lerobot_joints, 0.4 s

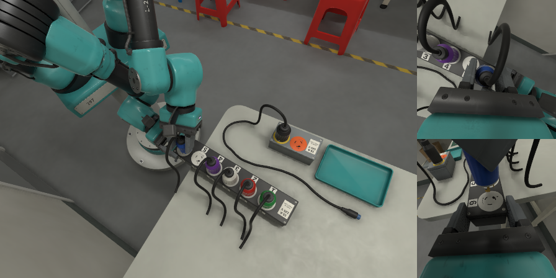R joints -22 61 129 16 -82 162, 582 -36 46, 95 19 -25, 20 -98 0, 70. L joints -24 45 103 21 12 121, 622 -45 130, 30 -51 -81, -86 -50 0, 37. Camera 904 -97 671, -40 19 -90, 68 72 -15
{"right_j1.pos": -22.1, "right_j2.pos": 60.6, "right_j3.pos": 129.1, "right_j4.pos": 15.8, "right_j5.pos": -82.1, "right_j6.pos": 162.1, "right_grip.pos": 74, "left_j1.pos": -23.6, "left_j2.pos": 44.9, "left_j3.pos": 103.4, "left_j4.pos": 20.6, "left_j5.pos": 11.7, "left_j6.pos": 121.2, "left_grip.pos": 39}

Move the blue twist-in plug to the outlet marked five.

{"right_j1.pos": -22.2, "right_j2.pos": 60.6, "right_j3.pos": 129.1, "right_j4.pos": 15.9, "right_j5.pos": -82.2, "right_j6.pos": 162.0, "right_grip.pos": 60, "left_j1.pos": -21.5, "left_j2.pos": 47.2, "left_j3.pos": 97.8, "left_j4.pos": 19.2, "left_j5.pos": 15.4, "left_j6.pos": 120.4, "left_grip.pos": 29}
